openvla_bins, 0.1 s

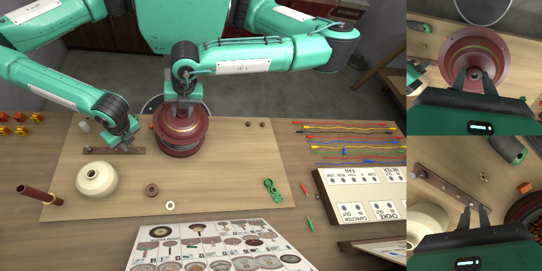R -276 35 675, -14 49 86, 65 -61 46, 20. L -73 -78 631, -14 50 86, 99 0 16, 39. Base. Camera 694, 15 -49 -86

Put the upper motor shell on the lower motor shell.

129 128 128 128 128 128 46 128 128 128 128 128 128 65 128 128 128
